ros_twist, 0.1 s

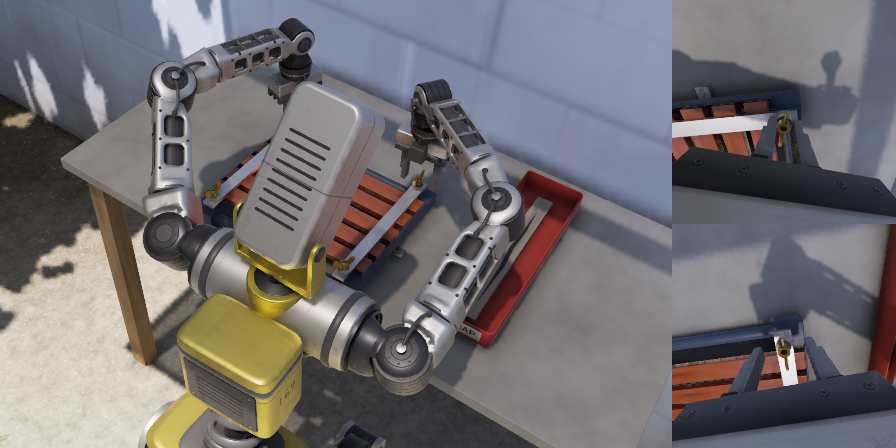R 522 -21 900, 1 0 -100, 3 -100 0, 57. L 538 300 901, 0 0 -100, 93 -38 0, 20. Base. Camera -589 -440 1992, 60 33 -73, 52 -85 4

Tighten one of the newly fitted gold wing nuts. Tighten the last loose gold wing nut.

right_twist: {linear: {x: 0.000, y: 0.000, z: 0.000}, angular: {x: 0.00, y: 0.00, z: 0.00}}
right_gripper: {position: 0.058}
left_twist: {linear: {x: 0.000, y: 0.000, z: 0.000}, angular: {x: 0.00, y: 0.00, z: 0.00}}
left_gripper: {position: 0.050}
cmd_vel: {linear: {x: 0.000, y: 0.000}, angular: {z: 0.00}}
